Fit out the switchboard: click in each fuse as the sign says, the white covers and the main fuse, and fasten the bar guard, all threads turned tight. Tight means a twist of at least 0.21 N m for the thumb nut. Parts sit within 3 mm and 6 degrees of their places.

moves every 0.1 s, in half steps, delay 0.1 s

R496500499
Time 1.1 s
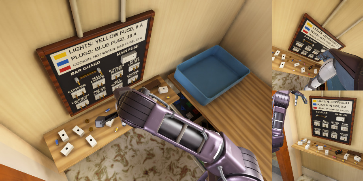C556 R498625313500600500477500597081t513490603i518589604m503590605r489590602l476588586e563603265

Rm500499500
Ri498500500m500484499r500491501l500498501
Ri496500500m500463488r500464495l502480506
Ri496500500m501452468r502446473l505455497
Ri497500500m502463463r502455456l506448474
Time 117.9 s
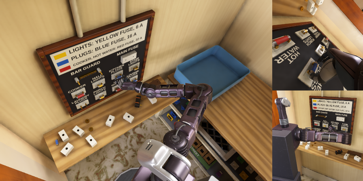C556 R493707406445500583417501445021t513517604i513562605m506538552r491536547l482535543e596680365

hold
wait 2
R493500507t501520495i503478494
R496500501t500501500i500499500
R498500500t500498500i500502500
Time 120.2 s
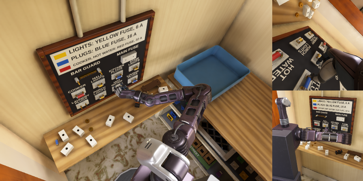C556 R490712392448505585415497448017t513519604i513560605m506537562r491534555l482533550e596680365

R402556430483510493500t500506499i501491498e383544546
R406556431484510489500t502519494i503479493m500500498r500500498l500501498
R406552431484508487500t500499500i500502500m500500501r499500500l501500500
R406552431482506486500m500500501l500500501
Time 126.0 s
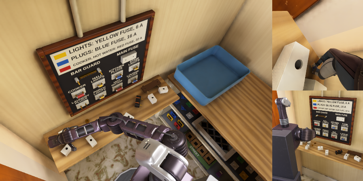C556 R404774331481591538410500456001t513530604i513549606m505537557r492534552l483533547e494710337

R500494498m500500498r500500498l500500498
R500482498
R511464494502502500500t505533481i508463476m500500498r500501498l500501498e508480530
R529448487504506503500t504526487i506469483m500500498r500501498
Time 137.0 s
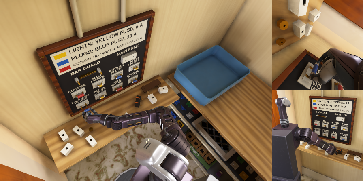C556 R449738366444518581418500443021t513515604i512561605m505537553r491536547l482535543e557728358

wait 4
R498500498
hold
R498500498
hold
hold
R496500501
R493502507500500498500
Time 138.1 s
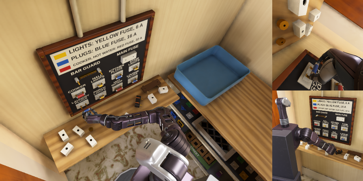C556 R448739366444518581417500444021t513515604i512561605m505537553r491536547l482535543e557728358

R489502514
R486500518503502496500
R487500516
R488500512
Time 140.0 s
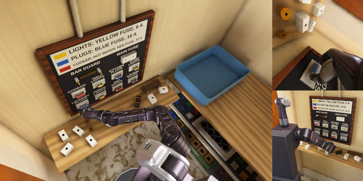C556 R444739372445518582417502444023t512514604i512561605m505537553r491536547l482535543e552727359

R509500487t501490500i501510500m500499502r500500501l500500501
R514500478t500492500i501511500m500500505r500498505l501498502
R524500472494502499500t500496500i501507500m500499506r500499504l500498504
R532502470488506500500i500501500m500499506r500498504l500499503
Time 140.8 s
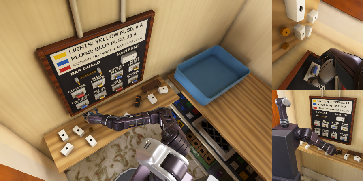C556 R454741366452531582413495451036t513506604i512572605m505536562r491534554l482533547e559729357

R546516507446530494500l501500501
R543518508446530494500e519490506
R541520510446530494500
R539522510446530494500l500499501
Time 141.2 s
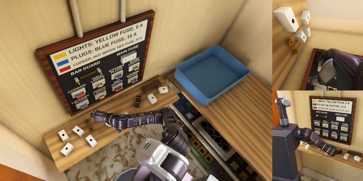C556 R464746367470562573405485474035t513507604i512572605m505537562r491534555l482534549e563728357

R535524509447530492500
R533524508447530492500
R531526508447530492500
R531528508446530494500
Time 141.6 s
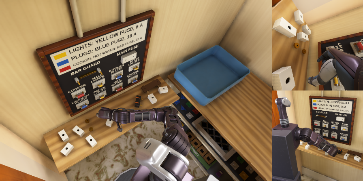C556 R472751368487587548401484501035t513507604i512572605m505537562r491534555l482533550e566727358

R531530508446532494500
R529532508450532494500
R524534505460526494500
R514532501472516497500
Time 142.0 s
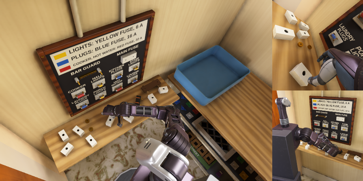C556 R479758369498599513404494528035t513507604i512572605m505537562r491534555l482533550e569726358

R506526499486508499500
R502516498
R500504498
R498496498500500498500
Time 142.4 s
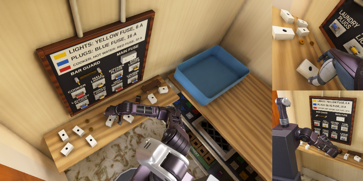C556 R481764369500600500407500536035t513507604i512572605m505537562r491534555l482533550e570727357

hold
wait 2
R500498498i500501500m500500501
Rt500496501i502505501m499500510
Rt500490501i504512501m499508528
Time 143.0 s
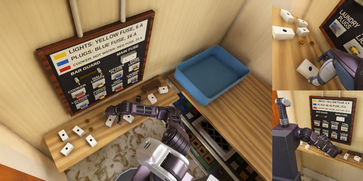C556 R481763369500600500407500536035t513507604i512572605m505537562r491534555l482533550e569727357

Rt500485499i505515499m499532540
Rt500487498i506512498m501552532
hold
Rm501527502
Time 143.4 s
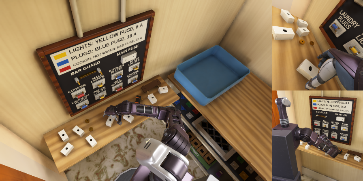C556 R481763369500600500407500536068t513494604i517586605m504562603r491534555l482533550e570727357

hold
Rt500499500m500503500
hold
hold
R499506496t500508501i500495501m500495500
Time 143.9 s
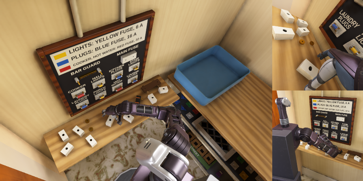C556 R481763369500600500407500536081t512489603i520590604m505590605r491534555l482533550e570727357

R497512493t500505501
R496520491t500505501i500494501m500495500
R496524491t500505500i500494500m500495500
R497524493t500505500i500495500m500495500
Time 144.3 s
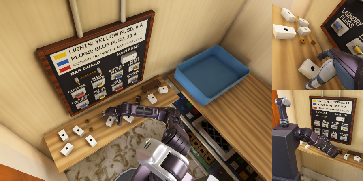C556 R481766368501600500407500536076t512495604i520583605m505585605r491534555l482533550e569728356

R499522496t500505500i500496500m500495500
R500516498t500505500i500495500m500495500
R500508500t500505500i500495500m500495500
Rt500505500i500495500m500495500
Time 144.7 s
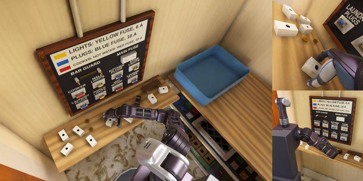C556 R481770367501600500407500536063t512502604i520577605m505578605r491534555l482533550e569729354

Rt500505500i500495500m500495500
Rt500505500i500495500m500495500
Rt500505500i500495500m500495500
Rt500504500i500495500m500495500
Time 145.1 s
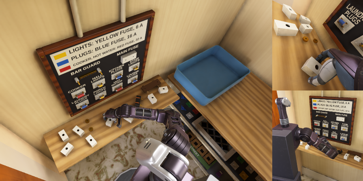C556 R481770368500600500407500536051t512507604i520571605m505572605r491534555l482533550e569730354

Rt500504500i500495500m500495500
Rt500504500i500495500m500495500
Rt500504500i500495500m500495500
Rt500504500i500495500m500495500
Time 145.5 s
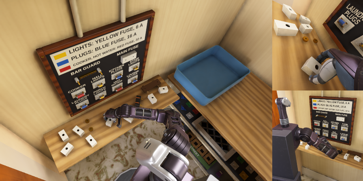C556 R481770368500600500407500536041t512512604i520565605m505566605r491534555l482533550e569730354

Rt500504500i500495500m500495500
Rt500504500i500495500m500495500
Rt500504500i500497500m500495500
Rt500499500i500500499m500495500
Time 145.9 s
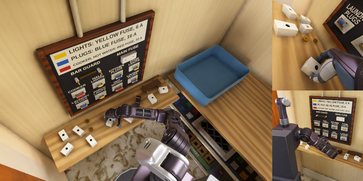C556 R481770368500600500407500536033t512515605i520560606m505561605r491534555l482533550e569729354

Rt501514497i499493498m500494498l501500499
Rt503528491i499486496m500489495r500500498l501500498
Rt504539484i498481494m499484492
Rt504537485r500500498l501500498
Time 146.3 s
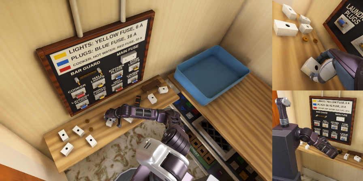C556 R481770368501600500407500536030t513517604i520559605m505559605r491534554l482533549e569730354

Rt504537485i498480494m499482493r500500498l501500498
Ri498480494r500500498
Rr500500498l500500498
hold
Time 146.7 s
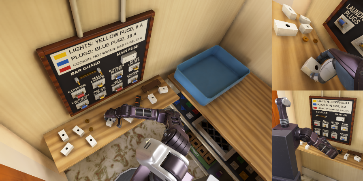C556 R481770368500600500407500536029t513517604i520559605m505559605r491534552l483533547e569730354

R500494498r500500498l500500498
R500482498502500502500
R506464503505502507500
R514446511508504512500r500501498l500501499
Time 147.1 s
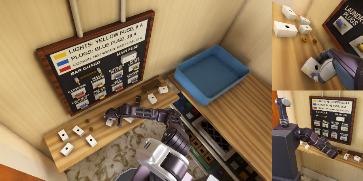C556 R481768368499600501407499536029t512517604i520559605m505559605r492534550l482533545e570729355

R526438521514508521500
R541436532520510532500
R552436539526512542500
R557434544530514547500r500501499l500501499
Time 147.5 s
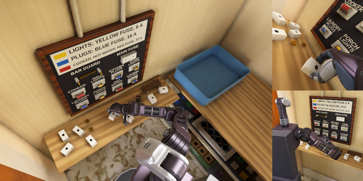C556 R487755374482597513411478540029t512517604i520559605m505559605r492535548l482534544e580724355

R559434544531514549500
R560432546533514549500
R562434549536514548500
R563434551536516548500
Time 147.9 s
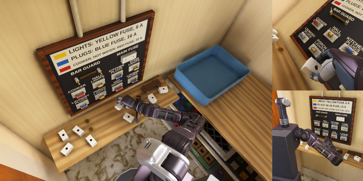C556 R498741384453580536429441539029t512517604i520559605m505559605r492535548l482535543e599721344

R565436551536518546500
R565438553536518546500
R561438553536520546500
R559440552534522545500
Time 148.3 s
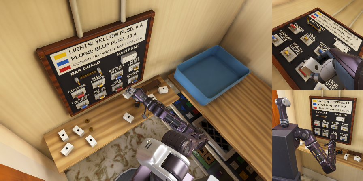C556 R511726395436550559457414526029t512517604i520559605m505559605r492536548l482535543e602730325

R557440554534526543500
R553440553534526543500
R541448549530524536500
R526462542523520529500
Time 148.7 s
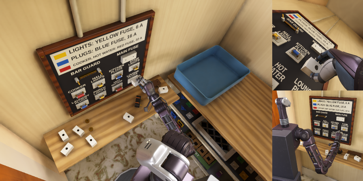C556 R523712407438513578489401508029t512517604i520559605m505559605r492536548l482535543e588743316

R512476533515514519500
R500488520
R494496511
R495498503
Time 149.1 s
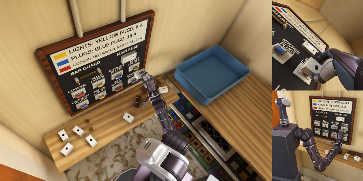C556 R526708413444499583501400500029t512517604i520559605m505559605r492536548l482535543e575748319

hold
hold
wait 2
R495498503
R491498506498498500500
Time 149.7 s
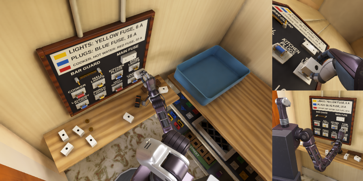C556 R525708414444500583500400500029t512517604i520559605m505559605r492536548l482535543e575748319

R487496514
R484496517498496502500
R484496519
R484498517
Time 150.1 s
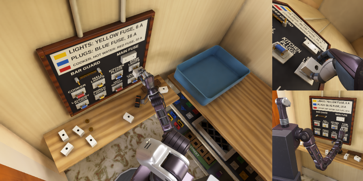C556 R523707417442501582501400502029t512517604i520559605m505559605r492536548l482535543e574747322

R484498517
R484500517
R484500517
R484500517
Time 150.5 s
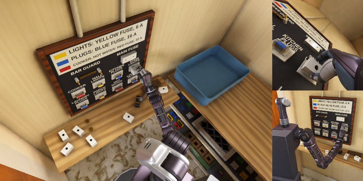C556 R520707421442501582501400502029t512517604i520559605m505559605r492536548l482535543e572746327

R484498517
R482500521
R481500525
R479502526
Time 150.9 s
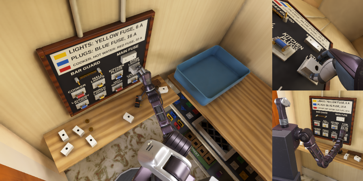C556 R519707423442500582502400501029t512515604i520557605m504557604r492536548l482535543e570746329

hold
hold
hold
R487504514t502522495i499491498m500493498
R493504505t501500500i500499500m500499500
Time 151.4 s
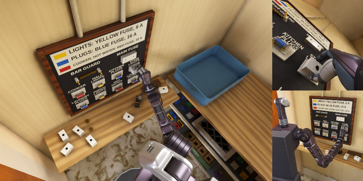C556 R519707423442500582501400501029t512515604i520556604m504556603r492536548l482535543e569745330

R498502498t500498500i500502500m500502500
R502502490t500496500i500504500m500503500
R510500482t500491500i500511500m500510501r500500501l500500501
R515500474498500500500t501487500i500519500m500519501r500499504l501498502
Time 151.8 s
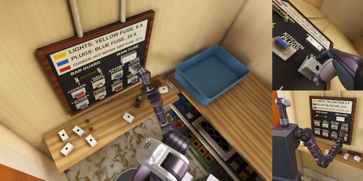C556 R519707422442501582501400502036t512512604i520560605m504560604r492536548l482535543e570746329

R524506472494504499500t501491500i500515500m501516501r500499503l500498504
R530514473489508496500t501496500i500508500m501509501r500498503l500499503
R534526480477512493500m501501500r500499504l500500502
R538538491467516492500t500501500l500500501
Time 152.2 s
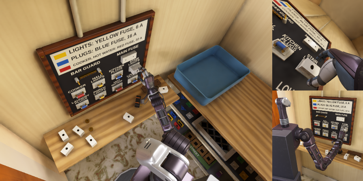C556 R525709417445507583499400508062t513502604i520576605m505577605r492534551l482533546e574747322

R542550502458522488500l500500501
R545556511452526485500r500500502l500500501
R546560515449524482500l501500501
R546562517447520478500l501500501
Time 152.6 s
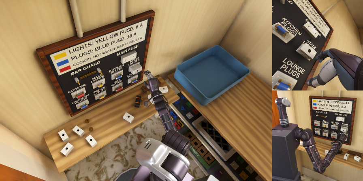C556 R534721418461538584494408539061t513503604i520576605m506576605r492533555l482533548e580747316

R550560518448518476500l500500501
R551560520446514475500l500500502
R557562523444508475500
R562562526444504475500
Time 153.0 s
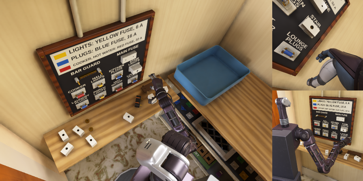C556 R546735422478572566487431571061t513503604i520576605m506576605r492533555l482533549e590741320

R572564530444502475500
R575566535441500476500
R582568540441498480500
R582566540442498483500
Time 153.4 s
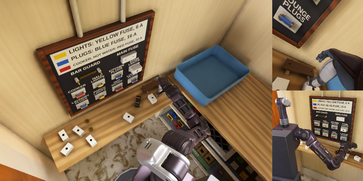C556 R561750428493595531478468592061t513503604i520576605m506576605r492533555l482533550e604724333

R569560534454498487500
R550548526467498492500
R528534514482500497500
R509518504
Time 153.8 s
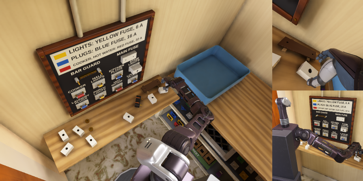C556 R575762433500600501475499597061t513503604i520576605m506576605r492533555l482533550e605709348

R498508498
hold
hold
hold
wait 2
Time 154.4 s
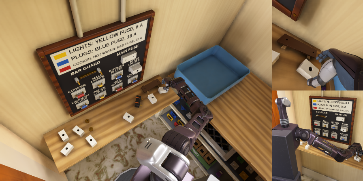C556 R575764433500600500476500597061t513503604i520576605m506576605r492533555l482533550e604709349

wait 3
R496504497t500505500i500494500m500495500
R493510495
R491516494t500505500i500494500m500495500
R491520494t500505500i500495500m500495500
R495520495t500505500i500495500m500495500
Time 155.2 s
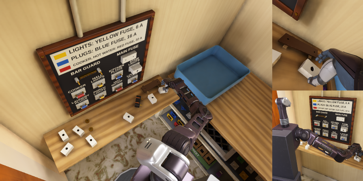C556 R574766433500600500476500597051t513507604i520570605m506571605r492533555l482533550e604710349

R497518495i500495500m500495500
R498512498t500504500i500495500m500495500
R498506500t500504500i500495500m500495500
Rt500504500i500495500m500495500
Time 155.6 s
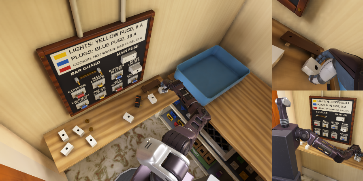C556 R574770432500600500476500597041t513512604i520565605m506565605r492533555l482533550e603712348

R498500498t500504500i500495500m500495500
R498500498t500504500i500495500m500495500
Rt500499500i500501500m500498500
Rt501514497i499494498m500495498r500501499l500500499
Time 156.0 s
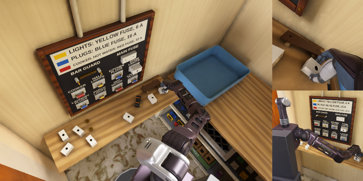C556 R574770433500600500476500597033t513514605i520560605m506560605r492533555l482533550e602712348

Rt502529492i498488497m499489496r500500498l500500498
Rt504539485i498482494m499484493r500500497l501500498
Rt504536485l501500498
Rt504537485i498480494m499482493r500500498l501500498
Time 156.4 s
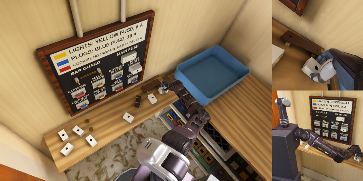C556 R574770433500600500476500597029t513517604i520559605m505559605r492534554l482533548e602712348

Rr500500498
Rr500500498l500500498
R498494498r500500498l500500498
R498482498
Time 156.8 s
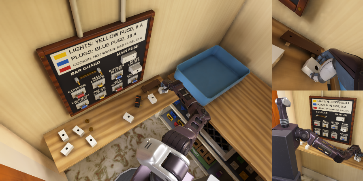C556 R574770433500600500476500597029t513517604i520559605m504559605r492533551l483533546e602712348

R493468497506500503500t503537484i498480493r500500498l500500498e515486495
R483456491513498507500
R473454482522496510500
R462458476534494515500m500482492r500501499l500501499
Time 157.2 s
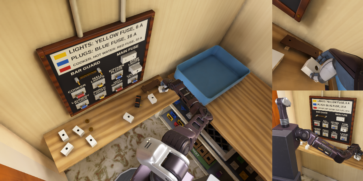C556 R572765432498600504475495597029t513518604i520559605m504559605r492533549l482533544e605710347

R453464470543492519500
R447468469549490522500
R443470467552488524500
R441472466552490524500r499501499l500501499
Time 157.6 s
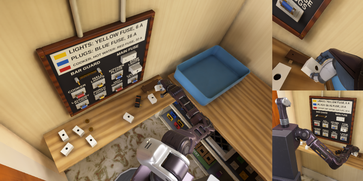C556 R563757428485594531473466590029t512518604i520559605m504559605r492534548l482534543e607721334

R441474468552490524500
R439474470552490524500
R439476468552488524500
R441476468552490524500
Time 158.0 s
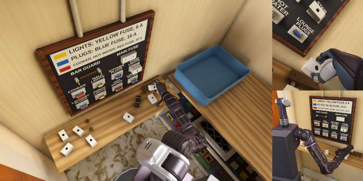C556 R551750422467572561476431568029t512518604i520559605m504559605r491535547l482535542e600735319

R443476470552490524500
R440476472552490524500
R440476472553488522500
R440476472555490523500
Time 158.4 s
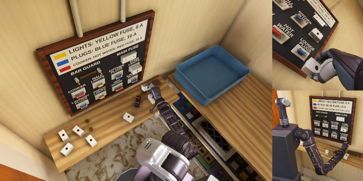C556 R539744417453538579486408536029t512518604i520559605m504559605r491535547l482535542e590742314

R445478477547490521500
R455482489533492517500
R469490500520496510500
R480494506509498504500
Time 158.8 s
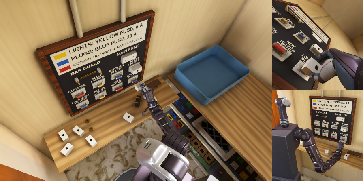C556 R528739413445504583499400504029t512518604i520559605m504559605r491535547l482535542e580746318

R491496506
hold
R498500500
hold
